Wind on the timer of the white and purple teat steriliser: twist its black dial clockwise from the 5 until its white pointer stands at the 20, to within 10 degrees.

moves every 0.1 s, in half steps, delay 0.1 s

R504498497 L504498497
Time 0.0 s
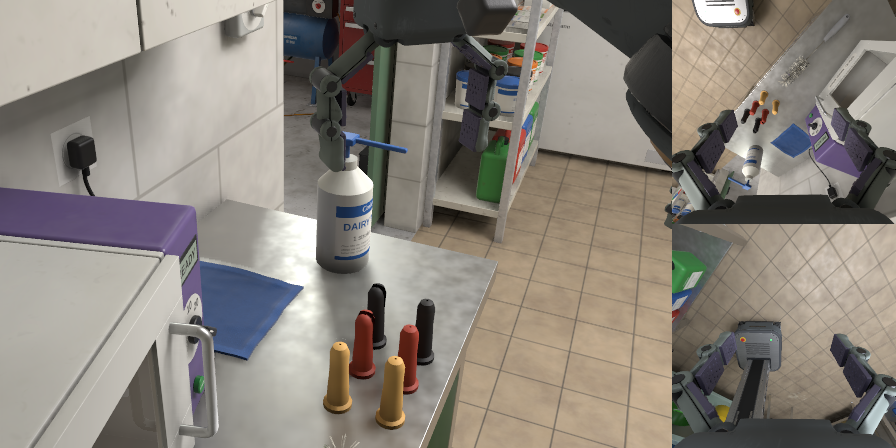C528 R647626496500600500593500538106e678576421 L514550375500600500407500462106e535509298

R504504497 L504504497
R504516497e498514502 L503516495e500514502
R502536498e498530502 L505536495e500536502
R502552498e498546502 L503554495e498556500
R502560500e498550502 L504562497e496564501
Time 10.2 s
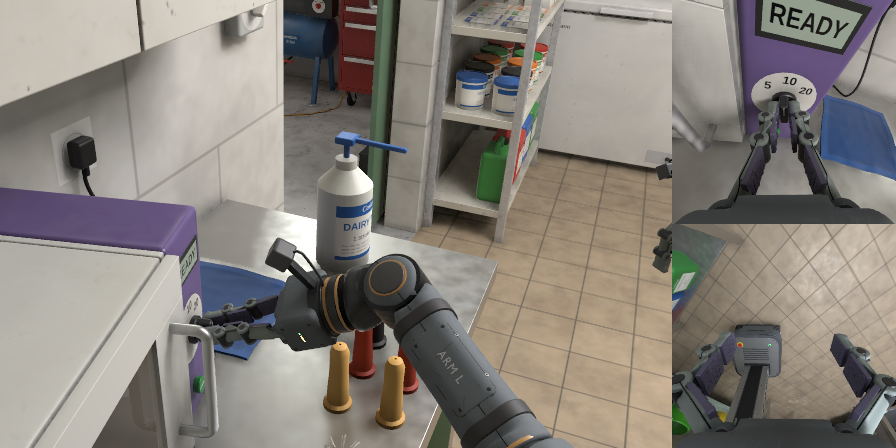C528 R647645497500600500593500538106e678595421 L469625420410540519514484598011e559612338

L502496502454502507500
L502496502454500507500
L502496502454500505500
L502496502454500505500
L502498502452500505500
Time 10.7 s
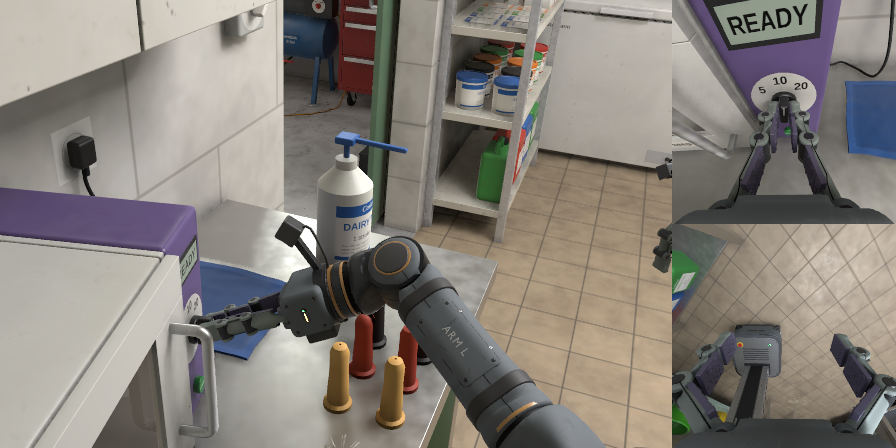C528 R647645497500600500593500538106e678595421 L469625421409540507514515598011e561612345

L502498502452502505500
L502498502454502505500
L502498502454502505500
L502498502454500505500
L502498502454500505500
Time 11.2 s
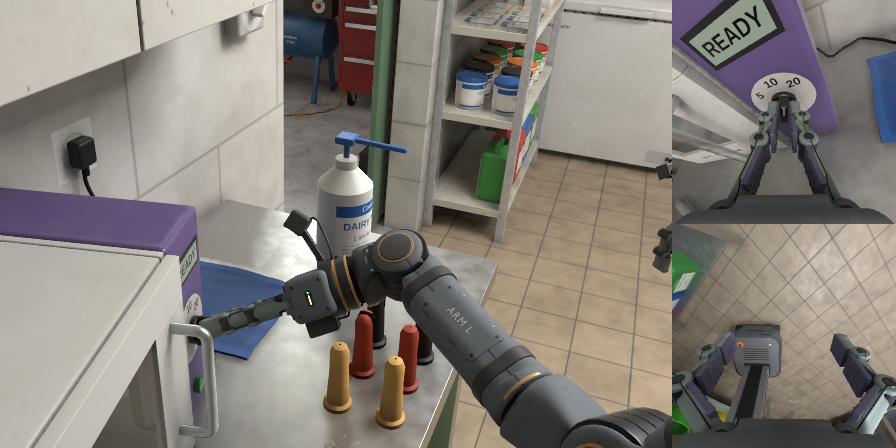C528 R647645497500600500593500538106e678595421 L469626422407535492512551585011e564609356

L502498502454500505500
L502498502458500504500
L502498502464500503500
L502498500474500503500
hold
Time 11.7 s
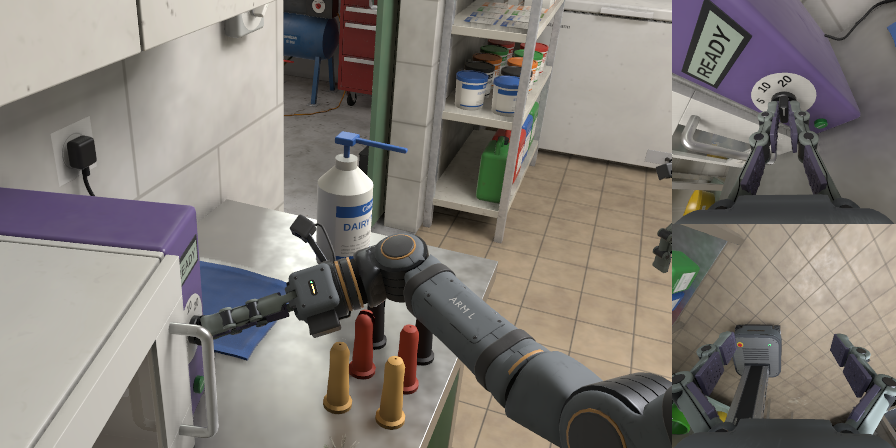C528 R647645497500600500593500538106e678595421 L469626422405527483509573567011e566606361

hold
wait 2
L502496500500500498534
hold
hold
L504498497500500500500
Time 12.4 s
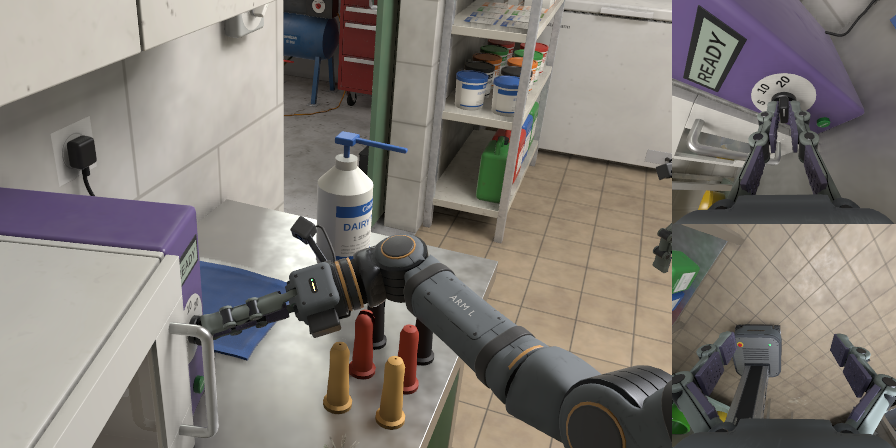C528 R647645496500600500593500538106e678595421 L469626422405527482510576564020e566605363

hold
L503498495
hold
hold
L514494499
L535488503
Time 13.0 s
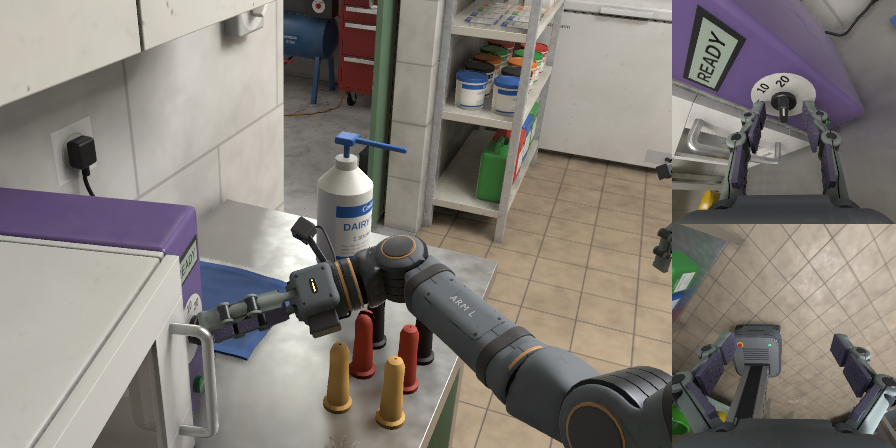C528 R647645497500600500593500538106e678595421 L469626422405527482509576564045e566605362

L565474509
L593458516
L610444519
L612436518
L588444513
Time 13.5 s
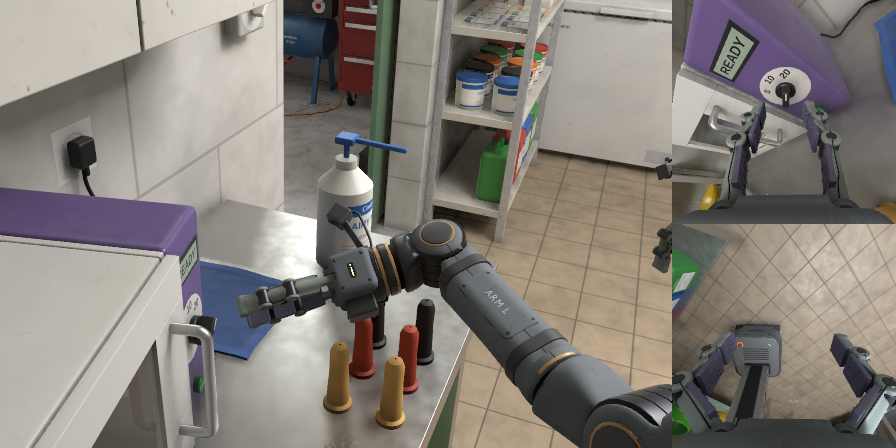C528 R647645496500600500593500538106e678595421 L485619425405527483510576564045e576611362

L552464506
hold
hold
L502498498
hold
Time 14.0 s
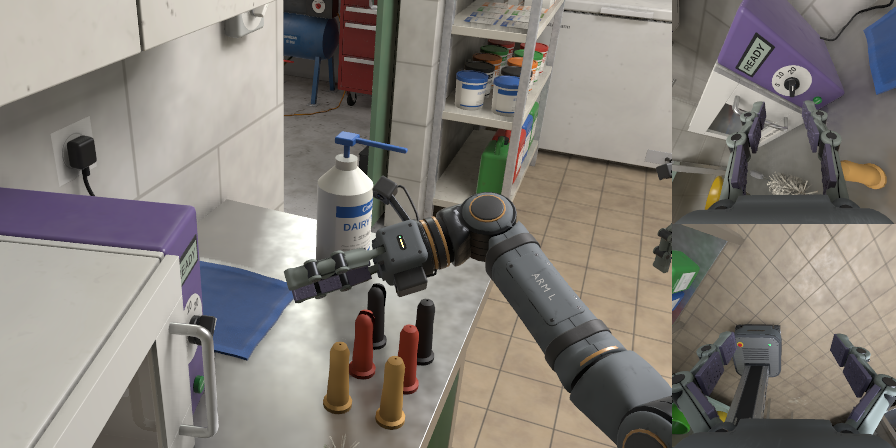C528 R647645497500600500593500538106e678595421 L494614427405527482510576564045e580612363

hold
hold
L502496498
hold
hold
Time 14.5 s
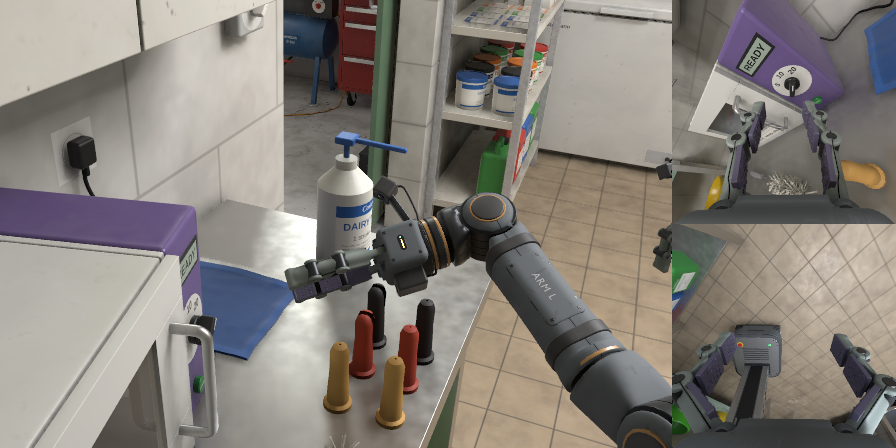C528 R647645497500600500593500538106e678595421 L494614427405527482509576564045e580612363

hold
hold
hold
hold
hold
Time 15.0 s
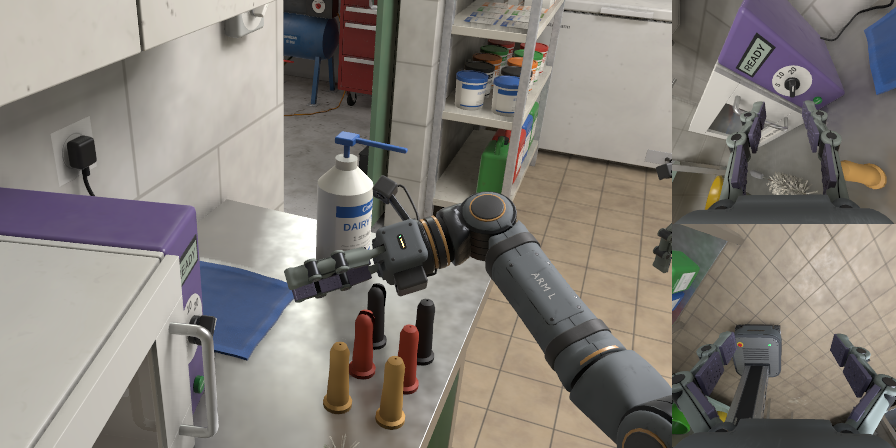C528 R647645497500600500593500538106e678595421 L494613427405527482509576564045e580612363

done
